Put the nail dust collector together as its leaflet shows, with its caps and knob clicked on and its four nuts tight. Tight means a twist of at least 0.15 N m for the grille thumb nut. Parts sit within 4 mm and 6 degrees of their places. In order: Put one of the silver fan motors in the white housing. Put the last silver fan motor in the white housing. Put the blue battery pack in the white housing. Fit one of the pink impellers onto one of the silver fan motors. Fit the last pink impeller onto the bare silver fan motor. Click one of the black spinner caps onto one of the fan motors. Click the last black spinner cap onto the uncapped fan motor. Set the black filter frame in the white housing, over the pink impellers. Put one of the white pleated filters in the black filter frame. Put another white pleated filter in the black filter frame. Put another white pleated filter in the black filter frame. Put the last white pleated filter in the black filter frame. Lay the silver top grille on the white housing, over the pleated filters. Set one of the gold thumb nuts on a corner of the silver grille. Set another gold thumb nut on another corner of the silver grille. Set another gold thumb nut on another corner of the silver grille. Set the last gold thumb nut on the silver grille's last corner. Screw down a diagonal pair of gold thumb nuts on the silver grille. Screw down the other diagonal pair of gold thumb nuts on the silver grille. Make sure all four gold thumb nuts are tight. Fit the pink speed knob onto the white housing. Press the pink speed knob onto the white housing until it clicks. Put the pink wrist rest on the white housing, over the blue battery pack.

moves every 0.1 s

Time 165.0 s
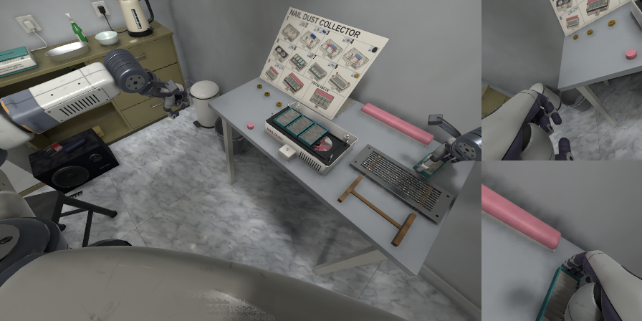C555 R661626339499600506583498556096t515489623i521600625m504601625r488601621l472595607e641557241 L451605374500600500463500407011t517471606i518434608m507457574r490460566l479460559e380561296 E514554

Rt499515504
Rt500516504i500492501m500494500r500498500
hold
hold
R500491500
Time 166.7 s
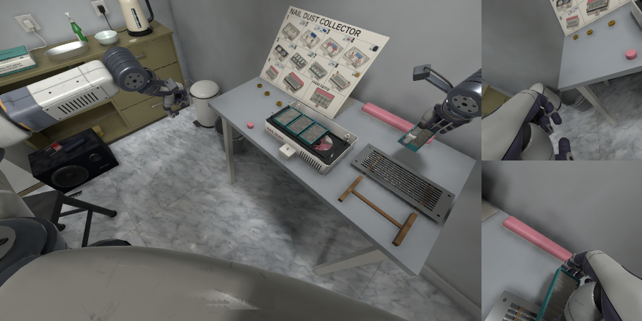C555 R626596343499600506580498560096t515487623i521598625m504599625r488599621l472591608e640546248 L451604374500600500463500407011t517471606i518434608m507457574r490460566l479460559e380560297 E514554

R441500507499497501500
R441500508
R441501507500498501500
R441500507500497501500
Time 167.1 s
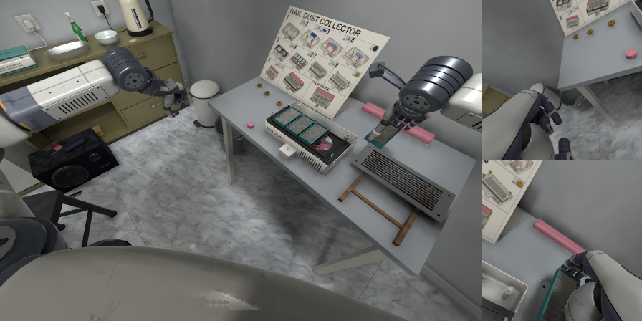C555 R602595346498600505578499562096t515487623i521598625m504599625r488599621l472591608e634546260 L451604374500600500463500407011t517471606i518434608m507457574r490460566l479460559e380560297 E514554

R441500507e478495536
R443503507499497500500
R448508506
R459516505499498501500
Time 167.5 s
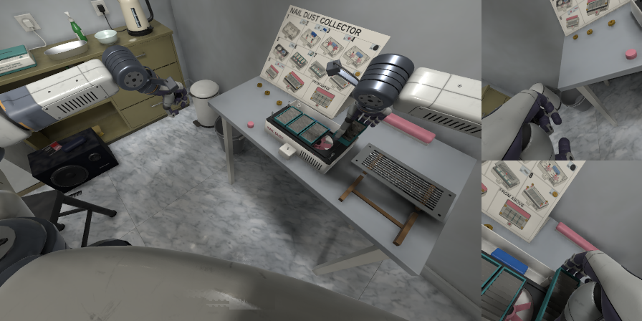C555 R580596348497600505576499565096t515487623i521598625m504599625r488599621l472591608e625544274 L451604374500600500463500407011t517471606i518434608m507457574r490460566l479460559e380560297 E514554

R472523503
R485524502500499501500
R493521501
R498513500
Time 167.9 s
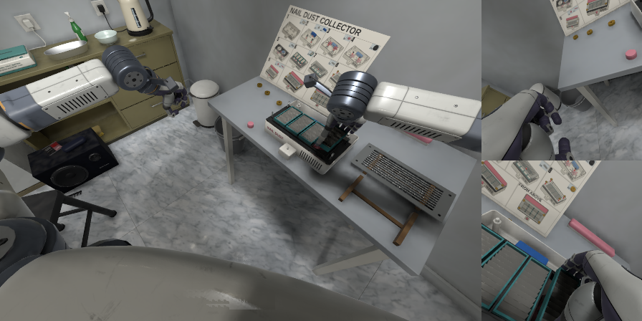C555 R572604349496600504575500566096t515487623i521598625m504599625r488599621l472591608e621549280 L451603374500600500463500407011t517471606i518434608m507457574r490460566l479460559e380560297 E514554

hold
hold
hold
R501501500502500504500
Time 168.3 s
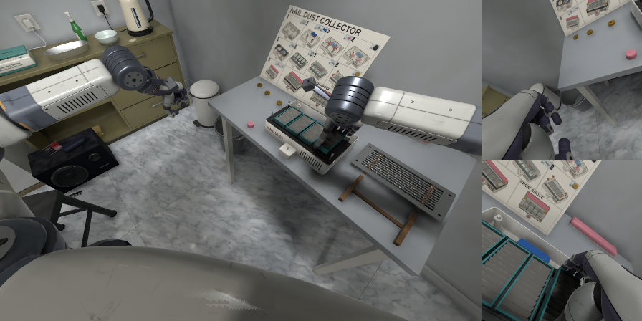C555 R572606349496600504575500566096t515487623i521598625m504599625r488599621l472591608e621550280 L451604374500600500463500407011t517471606i518434608m507457574r490460566l479460559e380560297 E514554

R501503499504500508500
R501504499503500507500e509502490
R501504499
hold
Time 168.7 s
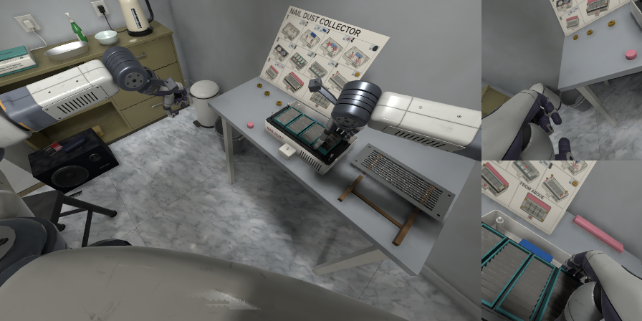C555 R572608349489599508575503566096t515487623i521598625m504599625r488599621l472591608e623551277 L451604374500600500463500407011t517471606i518434608m507457574r490460566l479460559e380560297 E514554

R500503500
R503502500
R506501499
R506500499
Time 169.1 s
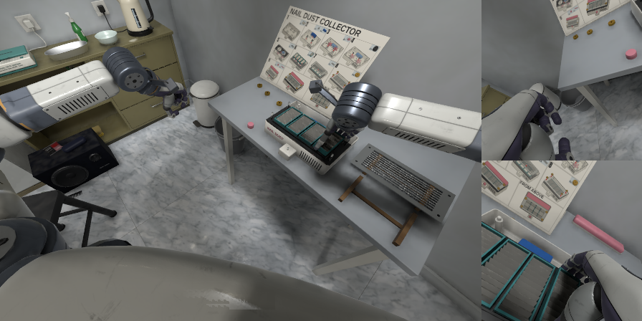C555 R573608349489599508575503566096t515487623i521598625m504599625r488599621l473592608e624552276 L451604374500600500463500407011t517471606i518434608m507457574r490460566l479460559e380560296 E514554

hold
R501502500500501499500
R501503501499501498500t498516504r500498501
R500504501499500497500
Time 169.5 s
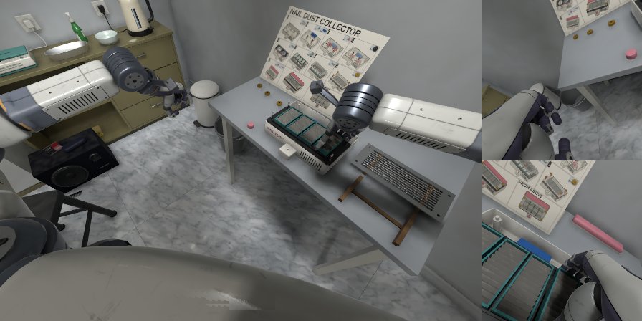C555 R573609349490599507575503566096t516487623i521598625m504598625r488599621l473592608e624552276 L451604374500600500463500407011t517471606i518434608m507457574r490460566l479460559e380560297 E514554

R500505501499500496500
R498505500498500496500t498516504r501500500l498498501
R497505500498501496500
hold
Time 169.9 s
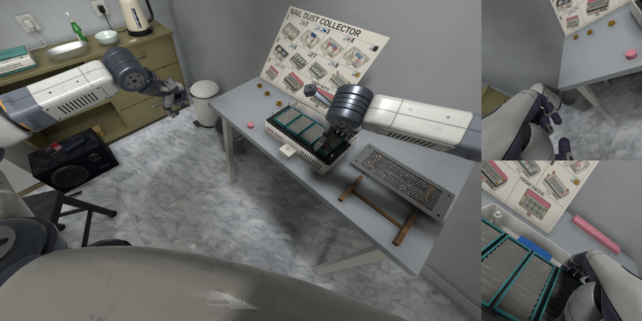C555 R573610349495600505575500566096t516487623i521598625m504598625r488599622l472593608e622552279 L451604374500600500463500407011t517471606i518434608m507457574r490460566l479460559e380560297 E514554

R498502500500500499500i500493501m500495501l500498501
hold
hold
hold
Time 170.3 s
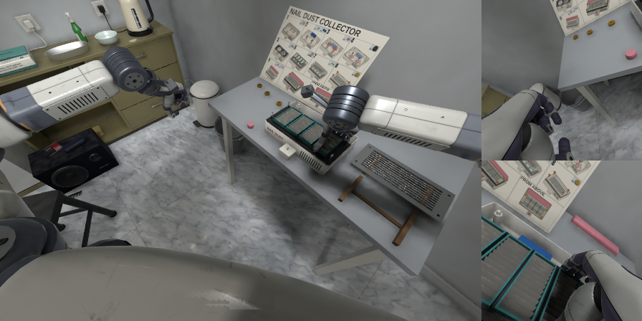C555 R572610349497600505575499566096t515487623i521598625m504599625r488600622l473593608e621552280 L451604374500600500463500407011t517471606i518434608m507457574r490460566l479460559e380560297 E514554

R500500500t499508502i500496500m500497500l499499500
R500499500t501500500i500499500m500499500r500499500l499500500
Rt500498499i500502500m500502500r500502500l500502499
Rt500496498i500504500m500505500r500504500l499505498
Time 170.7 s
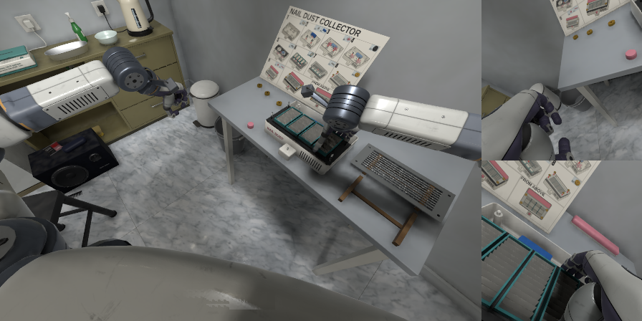C555 R572610349496600505575499566096t515485622i521600624m504600625r488601622l473593608e621552279 L451604374500600500463500407011t517471606i518434608m507457574r490460566l479460559e380560297 E514554

Rt500492496i500513497m500511498r500510498l499511494
R500499500t500495497i500510497l499513493
Rt500501500i500505498r499506498l500508495
Rt502504502m500501500
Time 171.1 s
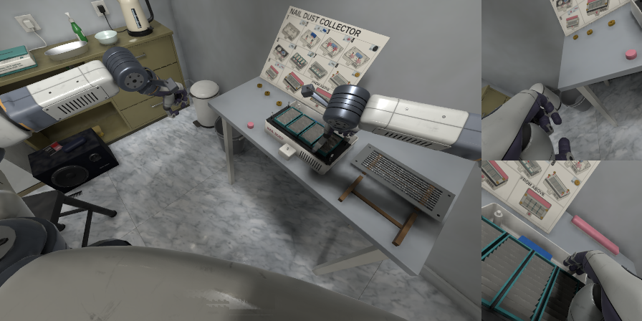C555 R572610349496600505575500566096t515481620i521610622m504610623r488610620l473603603e621552279 L451604374500600500463500407011t517471606i518434608m507457574r490460566l479460559e380560297 E514554

hold
hold
R505492498t499493496i500511493m500511493r500511493l498515489
R512484494t498487492i500512492m500510493l499515489
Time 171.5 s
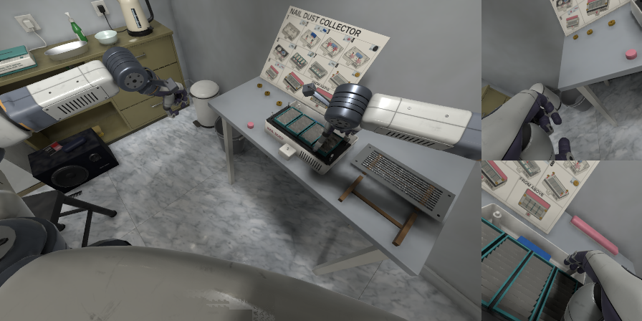C555 R573608349496600505575499566096t517480619i521615618m504616620r487616616l472610598e621551279 L451604374500600500463500407011t517471606i518434608m507457574r490460566l479460559e380560296 E514554

R527481487499500499500t500488493i500510493m500511492r500511493l499511491
R541485480499500498500t498494495m500505496l499505496e525488467
R551491476t499499498r500502498l499503497
R554495475499500499500
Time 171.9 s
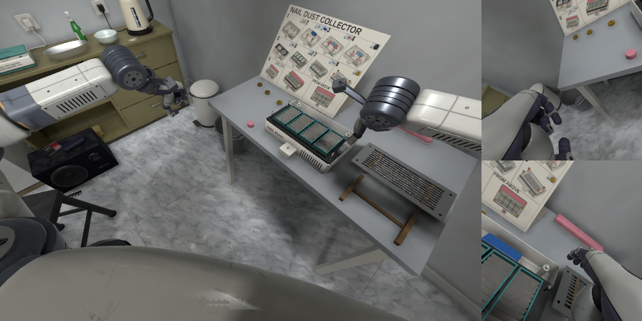C555 R590602341498600504575499566096t515471613i521622613m504623615r487623611l472618591e631546267 L451603374500600500463500407011t517471606i518434608m507457574r490460566l479460559e380560297 E514554

R555498474499500499500
R555500474499500498500e523500449
R554505474499500498500e518500451
R552510476499500498500 Le500502499
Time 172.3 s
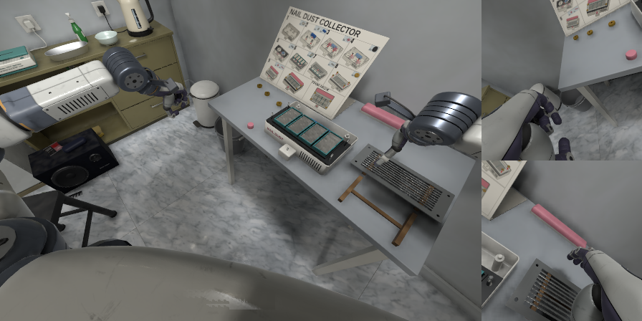C555 R609603332500600503575498566096t514472614i521622613m504623615r487623611l472618592e640548247 L451604374500600500463500407011t517471606i518434608m507457574r490460566l479460559e380560297 E514554

R544516479
R536520483499501499500
R525526488
R518530492500500499500
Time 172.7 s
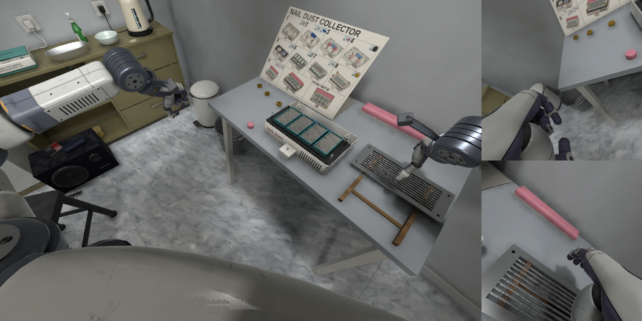C555 R625613325501600502575498566096t514472614i521622613m504623615r487623611l472618592e643551234 L451604374500600500463500407011t517471606i518434608m507457574r490460566l479460559e380562297 E514554

R509528496
R504523498
R501513500
R500505500
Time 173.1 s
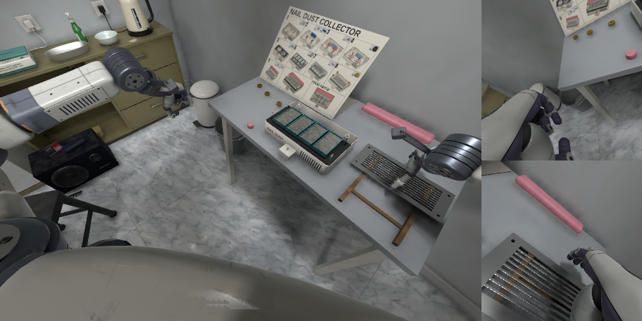C555 R626620324502600502575497566096t514472614i521622613m504623615r487623611l472618592e643553233 L451604374500600500463500407011t517471606i518434608m507457574r490460566l479460559e380562296 E514554

hold
hold
R500506500
R500511500
R500515500499501500500
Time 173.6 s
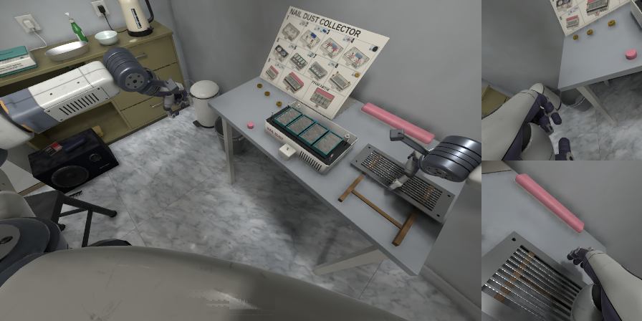C555 R626622324502600502575497566096t514472614i521622613m504623615r487623611l472618592e643554234 L451604374500600500463500407011t517471606i518434608m507457574r490460566l479460559e380562297 E514554

R500515500
R500514501
R500511501
R500507500
